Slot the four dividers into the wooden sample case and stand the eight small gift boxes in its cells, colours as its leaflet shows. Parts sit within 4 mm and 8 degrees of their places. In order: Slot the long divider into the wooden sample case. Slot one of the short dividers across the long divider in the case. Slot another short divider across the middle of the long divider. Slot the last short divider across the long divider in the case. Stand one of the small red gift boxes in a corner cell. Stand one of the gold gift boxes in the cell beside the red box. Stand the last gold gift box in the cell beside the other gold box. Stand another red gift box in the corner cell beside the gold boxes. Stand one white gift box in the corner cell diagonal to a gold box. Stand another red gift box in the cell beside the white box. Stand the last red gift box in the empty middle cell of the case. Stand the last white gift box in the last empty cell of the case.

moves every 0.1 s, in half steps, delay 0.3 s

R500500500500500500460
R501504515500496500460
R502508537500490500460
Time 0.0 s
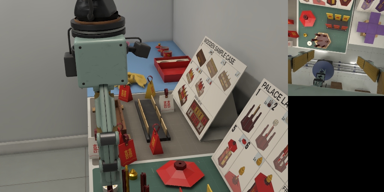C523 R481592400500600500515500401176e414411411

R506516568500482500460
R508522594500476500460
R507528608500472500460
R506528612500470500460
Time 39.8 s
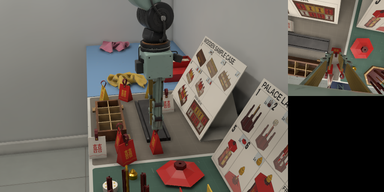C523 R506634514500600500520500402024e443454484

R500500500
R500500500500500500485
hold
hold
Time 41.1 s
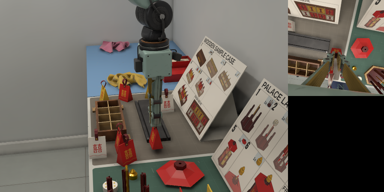C523 R505628516500600501520501402010e440450484

R447482594
R447490594499502502500
R444492595
R446494596502502501500
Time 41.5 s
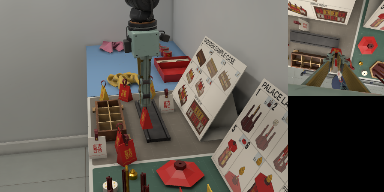C523 R495619533501600500519500402010e430444494

R444496595
R445496593
R445496593501502503500
R446496596
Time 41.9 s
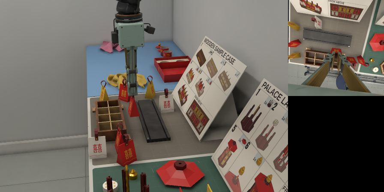C523 R483618553501600499518499402010e422444506

R446498596
R447500592504502501500
R454508579
R464518562
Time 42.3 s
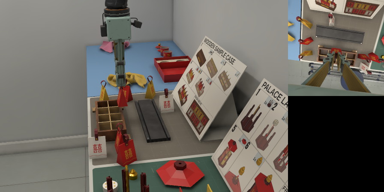C523 R472617573500600499517499401010e414447518

R480530535
R494534513
R502522501
hold
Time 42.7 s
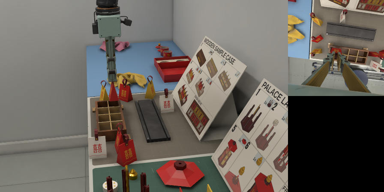C523 R464620587500600499516499401010e409451526

hold
hold
R500504500
R500506500
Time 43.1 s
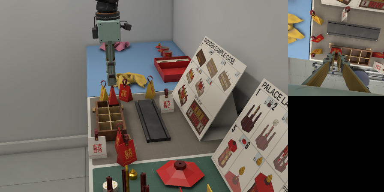C523 R464623587500600500516500401010e410452527

R500514500
R500520500
R500528500
R500532500
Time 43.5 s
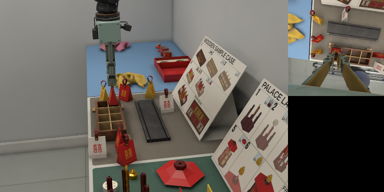C523 R464625587500600500516500401010e411453527

R500530500
R500526500
R500520500
R500514500
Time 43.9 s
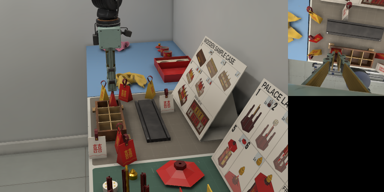C523 R464631587500600500516500401010e412457529

R500506500
hold
hold
hold
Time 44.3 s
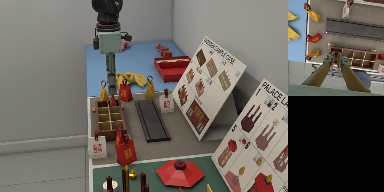C523 R464634587500600500516500401010e413459530

R500502500500502500514
hold
hold
hold
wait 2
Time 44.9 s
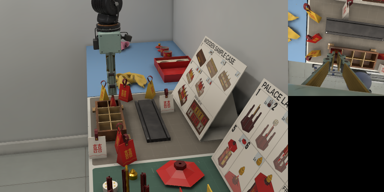C523 R464634587500600500515500401020e413459530

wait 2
R500480500
R499462504500498500500
R492450516500496500500
R485458533498492499500
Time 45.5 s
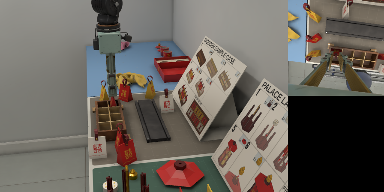C523 R464634587500600500515500401024e413458530

R476466559498488499500
R466472581500486500500
R460482592500484500500
R460488592500484500500
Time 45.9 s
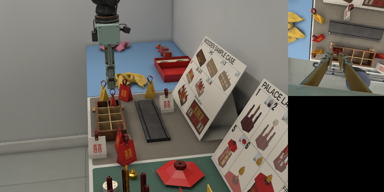C523 R462624592500600500519500402024e408454531

R466500575500486500500
R477516555502490501500
R488528530502494501500
R497530509
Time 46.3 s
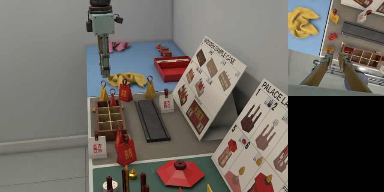C523 R454620610500600499530499405024e401459540

R500522500
hold
hold
hold
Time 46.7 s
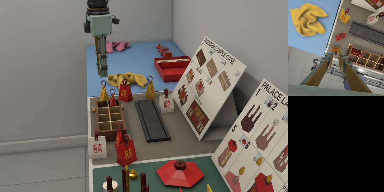C523 R452626616500600499534499406024e401464543

hold
R500512500
R500526500
R500536500
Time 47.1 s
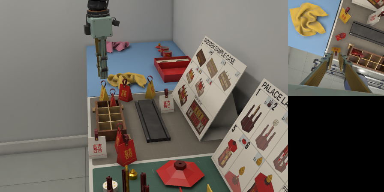C523 R452626616500600500534500406024e401464543

R498536499
R498532499
R500526500
hold
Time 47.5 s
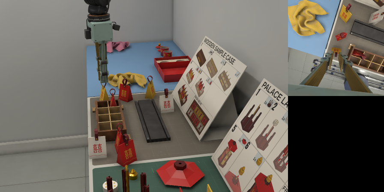C523 R452632616500600500534500406024e402468545

R500502500
R500500500502500501485
hold
R500500500500500500500
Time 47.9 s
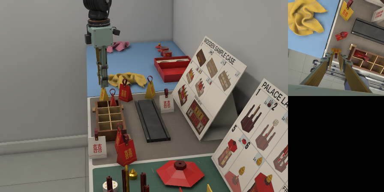C523 R452635616500600500534500406024e403470546

hold
R500500500
hold
hold
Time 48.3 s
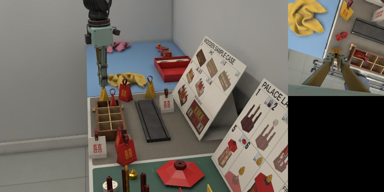C523 R452636616500600500534500406010e403470545

hold
R500480500
R501454498500502500500
R503422491500506500500
R506408483500506500500
R510402470500506500500
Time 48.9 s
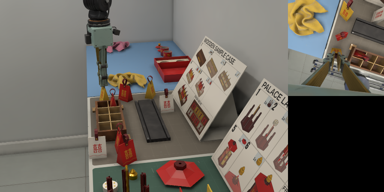C523 R452633616500600500533500406010e402467544

R516404455499506502500
R521418438497508501500
R526434424497508501500
R528454412497508501500
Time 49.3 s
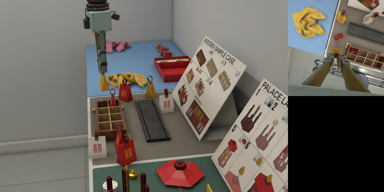C523 R453614611501600501529501404010e399452535

R533468403497506501500
R536488400497506501500
R534508402497506503500
R529540415497508501500
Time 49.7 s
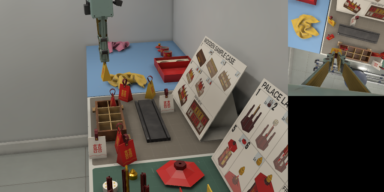C523 R459601595501600502524501403010e401439522

R523568432496508501500
R514584458496506501500
R508588477496506499500
R501572492
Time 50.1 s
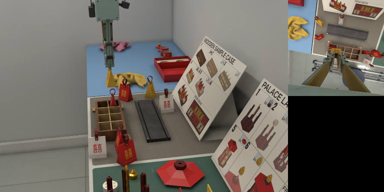C523 R465605576500600502519502402010e408438515

R499548497
R500522500
R500508500500500500500
hold
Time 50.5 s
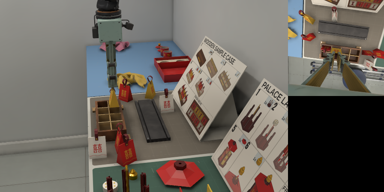C523 R467621571500600500516500401010e413447518

hold
R499502502
R499506502500502500500
R501512503
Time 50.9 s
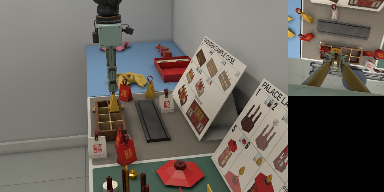C523 R467623571500600500516500401010e414447519

R500520500
R500526500
R500532500
R500530500
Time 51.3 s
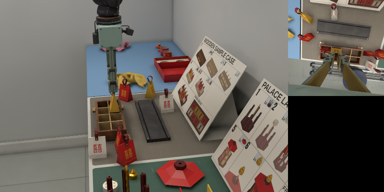C523 R467625571500600500515500401010e414449520

R500526500
R500520500
R500514500
R500508500
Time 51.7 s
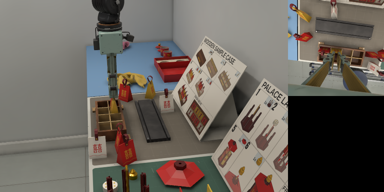C523 R467631571500600500515500401010e416453522

hold
hold
R500502500500500500514
hold
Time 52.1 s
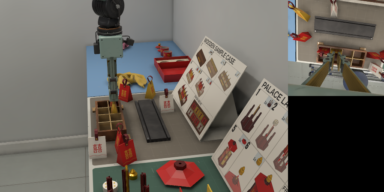C523 R467634571500600500515500401010e417454522

hold
R500500500
hold
hold
hold
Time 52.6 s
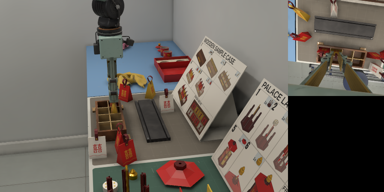C523 R467634571500600500515500401024e417454522

hold
R500480500
R501462503
R509452516500504500500
R521460532500510500500
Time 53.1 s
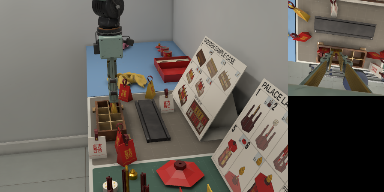C523 R467633571500600500515500401024e417453522

R537472559500514500500
R548480577500518500500
R556490589500518500500
R558494590500520500500
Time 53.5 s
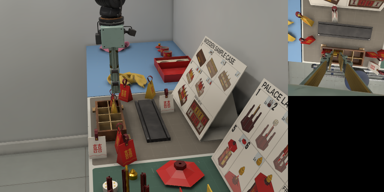C523 R471624578500600500509500400024e415452522

R558494590503520499500
R558496591503520497500
R556494591503518497500
R556494591503518497500
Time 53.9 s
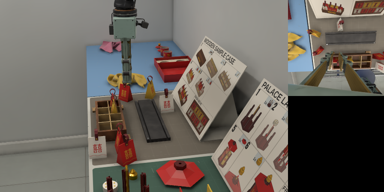C523 R483622596499600499495499400024e419465530

R556498589503520497500
R554500584503520497500
R547510573503516497500
R539520560506514496500
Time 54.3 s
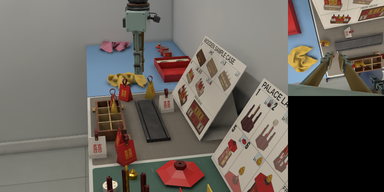C523 R494620615498600498481498402024e423485538

R525532538
R513534517
R505526504
hold
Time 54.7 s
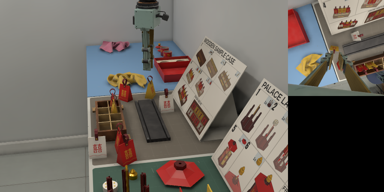C523 R502623627499600499471499404024e426506544

R500500500
R500500500500502500500
hold
R500500500500500500500
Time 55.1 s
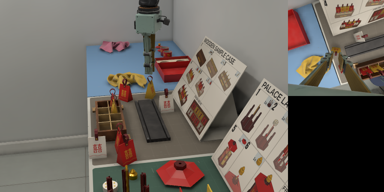C523 R502626627500600500471500404024e426507544

hold
hold
R501514503
R501526503
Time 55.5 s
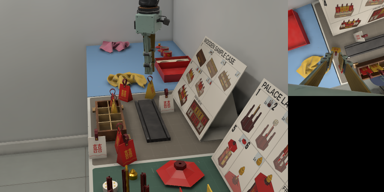C523 R502626627500600500471500404024e426507544

R501538503
R500538500
R500532500
R500522500
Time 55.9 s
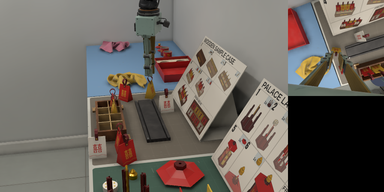C523 R502630628500600500471500404024e427511544

R500510500
hold
R500502500
R500500500500500500485
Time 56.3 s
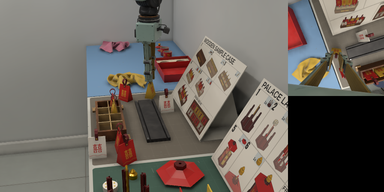C523 R502635628500600500471500404024e427514545

hold
hold
hold
hold
hold
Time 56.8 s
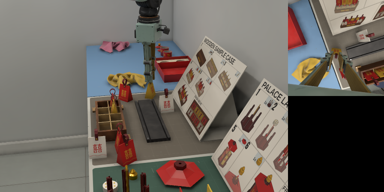C523 R502636628500600500471500404014e427514545

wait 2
R499478497500498500500
R496454492500496500500
R489428475500492500500
R481422457500488500500
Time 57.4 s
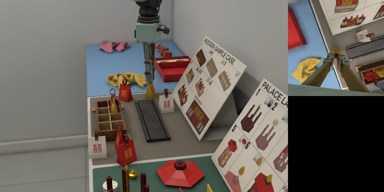C523 R502635627500600500471500404010e427512544

R473424438500488500500
R466430425499488502500
R461442415497488501500
R459448410497486503500
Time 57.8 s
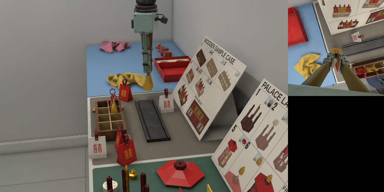C523 R499620620501600501478501402010e424489539

R457452409497486503500
R458458407495486502500
R458460405495486502500
R456460405494486504500
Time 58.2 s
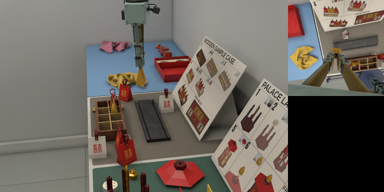C523 R490608601502600502488502401010e418462527

R457468403496488505500
R455478402496488505500
R457494403495486502500
R460510406495486502500
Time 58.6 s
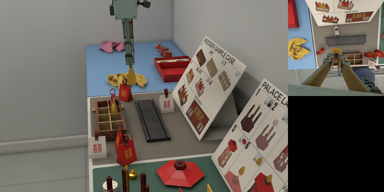C523 R481601581502600502498502400010e413443515

R464536420495488502500
R471560435497488503500
R481584457496488505500
R488592473495488502500
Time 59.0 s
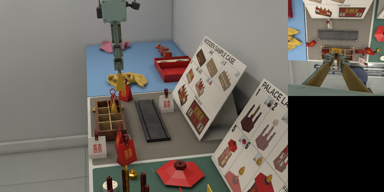C523 R472602562502600502507502400010e409433506

R496578488496492501500
R497556497
R500528500
R498510499500500500500
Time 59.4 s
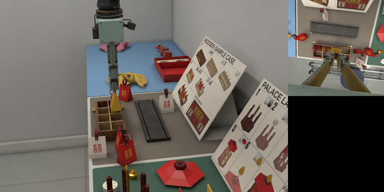C523 R469620556500600500515500401010e416441509

hold
R500498500
hold
R500502500
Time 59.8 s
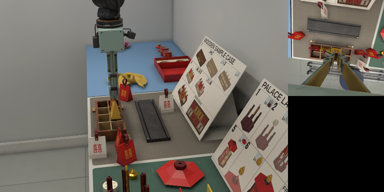C523 R469623556500600500516500401010e417443510

R500504500
R501512503
R501518503
R500526500
R500530500
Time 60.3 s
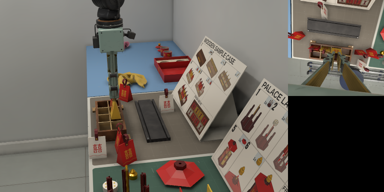C523 R469624556500600500515500401010e417444511

R500530500
R500528500
R500520500
R500514500
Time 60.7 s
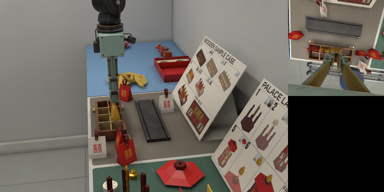C523 R469630556500600500515500401010e420448513

R500508500
hold
hold
R500502500500500500514
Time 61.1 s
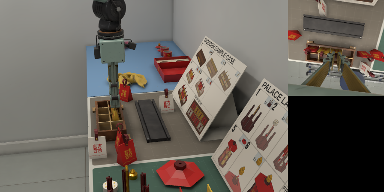C523 R469634556500600500515500401010e421450514

hold
hold
hold
R500498500
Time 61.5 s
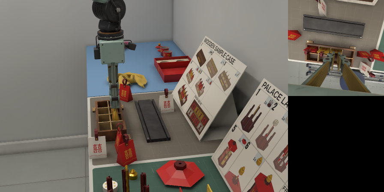C523 R469634556500600500515500401013e421450514

hold
hold
hold
R500478500
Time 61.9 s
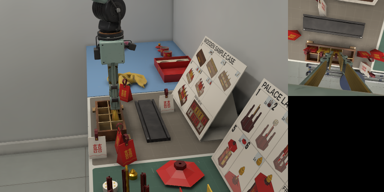C523 R469634556500600500515500401024e421450514

R501458496500502500500
R504450476500512500500
R509460455500526500500
R516474434499536502500
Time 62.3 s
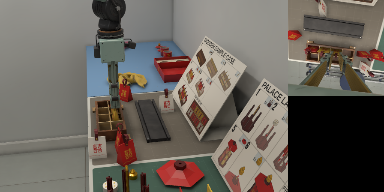C523 R469629556500600500515500401024e419447512

R519482420499538502500
R521492414499538502500
R519492413500540500500
R521492414498540499500
